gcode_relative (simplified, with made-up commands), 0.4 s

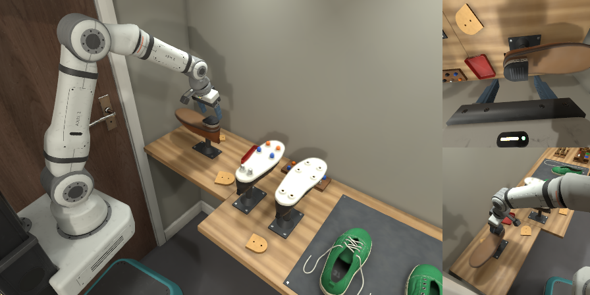R 610 -157 216, 33 -7 -94, 21 98 0, 76. Camera -224 -668 778, 70 39 -60, 48 -88 -1

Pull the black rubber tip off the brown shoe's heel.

G91 G1 X-0.5 Y0.3 Z-12.8 A0.1 B0.0 C-0.2 S76.0
